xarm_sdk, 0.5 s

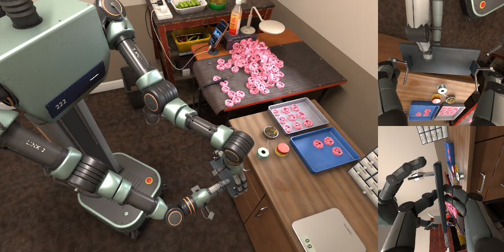R 625 86 800, 50 86 -4, -17 6 -98, 6, tips 0 -12 145, 12 11 146, -12 12 147. L 619 119 830, -5 15 -99, -86 50 11, 126, tips 0 90 136, 12 -86 139, -12 -87 139. Camera 671 -288 1605, -30 54 -79, 88 47 -1
right.set_servo_cartesian([625.3, 85.6, 800.3, -92.1, 10.3, -30.6])
right.set_gripper_position(41)
right.move_thumb(0.0, -11.6, 144.7)
right.move_index(11.5, 11.0, 146.4)
right.move_middle(-11.5, 12.0, 146.6)
left.set_servo_cartesian([618.6, 118.7, 830.3, 173.4, 5.8, -120.8])
left.set_gripper_position(850)
left.move_thumb(0.0, 90.0, 136.4)
left.move_index(11.5, -86.2, 138.9)
left.move_middle(-11.5, -87.2, 138.6)

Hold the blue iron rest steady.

right.set_servo_cartesian([625.2, 85.7, 801.4, -91.9, 10.4, -30.6])
right.set_gripper_position(0)
right.move_thumb(0.0, 9.2, 133.5)
right.move_index(11.5, -6.2, 138.0)
right.move_middle(-11.5, -7.1, 137.6)
left.set_servo_cartesian([618.4, 118.5, 830.4, 173.4, 5.8, -120.8])
left.move_thumb(0.0, 88.8, 137.0)
left.move_index(11.5, -87.0, 138.2)
left.move_middle(-11.5, -87.2, 137.9)
